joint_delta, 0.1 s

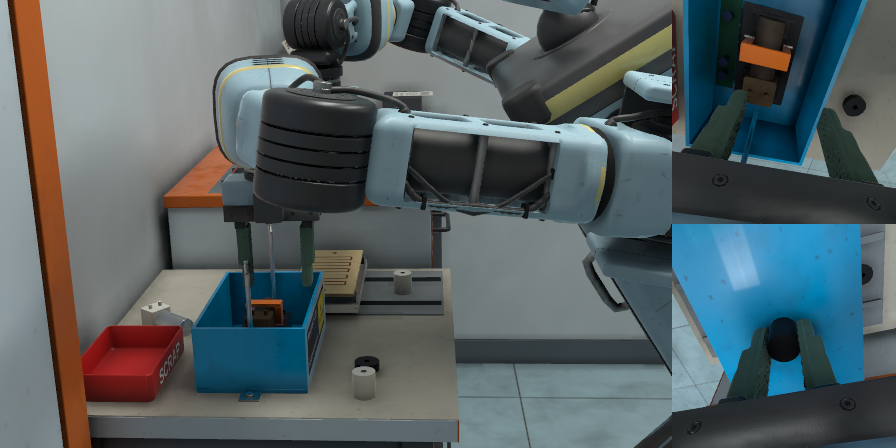R joints 146 44 -98 115 -71 91 -20, 447 -181 983, 1 0 -100, 100 0 1, 23. L joints 132 23 -94 102 100 -88 -11, 476 57 916, -1 0 -100, -100 -1 1, 60. Torso joints 341. Base. Camera 291 1144 1290, 10 -96 -27, -100 -9 -4

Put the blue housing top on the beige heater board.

R471529469534456466498478 L494465501440494499476500 B500500500
